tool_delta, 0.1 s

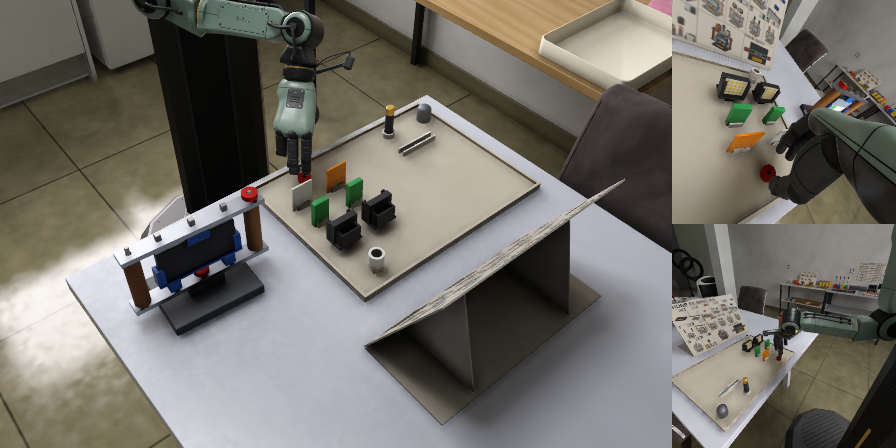R -63 947 1124, -1 100 -1, -15 -1 -99, 37, tips 19 28 149, 31 84 150, 8 84 150, -13 48 80. Base. Camera 1778, 0 71 70, 100 -1 0

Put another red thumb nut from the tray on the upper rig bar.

R500500520501501500501t500500500m500500500r500500500 B500500500
